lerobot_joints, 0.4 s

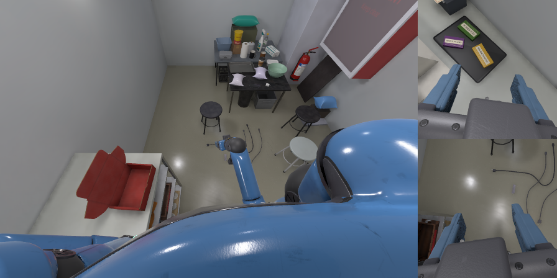R joints 1 -13 126 0 -77 -1, 470 -221 147, 59 -1 -81, -1 -100 1, 70. L joints 65 5 141 -34 -109 25, 134 613 327, -28 65 -71, 92 39 0, 76. Torso joints 814. Base. Head -17 58. Camera 96 -18 846, 51 -16 -85, -29 -96 0
{"right_j1.pos": 1.1, "right_j2.pos": -13.3, "right_j3.pos": 126.4, "right_j4.pos": 0.2, "right_j5.pos": -77.1, "right_j6.pos": -0.7, "right_grip.pos": 75, "left_j1.pos": 65.2, "left_j2.pos": 5.3, "left_j3.pos": 141.5, "left_j4.pos": -33.7, "left_j5.pos": -109.2, "left_j6.pos": 25.1, "left_grip.pos": 81, "t1.pos": 814.0, "forward.pos": 0.0, "left.pos": 0.0, "turn_left.pos": 0.0, "pan.pos": -17.1, "tilt.pos": 57.8}

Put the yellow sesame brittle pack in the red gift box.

{"right_j1.pos": 1.2, "right_j2.pos": -13.3, "right_j3.pos": 126.5, "right_j4.pos": 0.2, "right_j5.pos": -77.1, "right_j6.pos": -0.8, "right_grip.pos": 75, "left_j1.pos": 65.3, "left_j2.pos": 5.3, "left_j3.pos": 141.6, "left_j4.pos": -33.6, "left_j5.pos": -109.3, "left_j6.pos": 25.0, "left_grip.pos": 81, "t1.pos": 814.0, "forward.pos": -4.3, "left.pos": 12.5, "turn_left.pos": -2.9, "pan.pos": -17.1, "tilt.pos": 57.8}
